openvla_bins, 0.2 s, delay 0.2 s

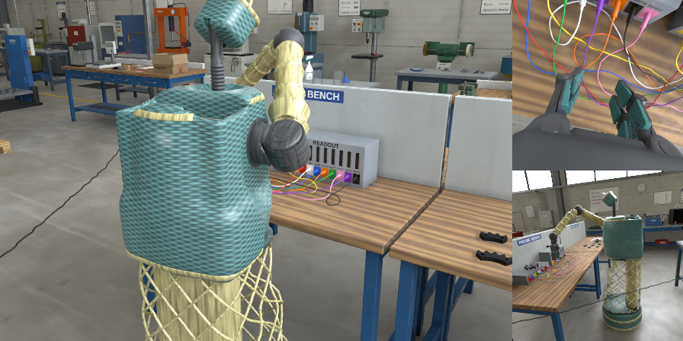R -83 -144 2258, 6 93 37, 81 17 -57, 56. Base. Camera 774, -2 -95 -32

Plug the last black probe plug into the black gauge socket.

done
